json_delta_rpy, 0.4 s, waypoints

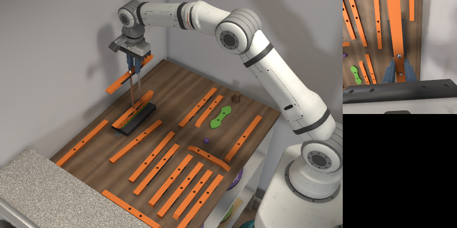R 738 -80 241, 4 0 -100, 99 -11 4, 19. Base. Camera 106 820 1168, 32 -60 -73, -88 -48 0

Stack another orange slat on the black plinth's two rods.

{"arm": {"position": {"x": 0.7, "y": -2.2, "z": -7.5}, "rotation": {"roll": 15.7, "pitch": 0.4, "yaw": 0.3}, "grip": 0.08}, "base": {"forward": 0.1, "left": 0.0, "turn_left": 0.0}}
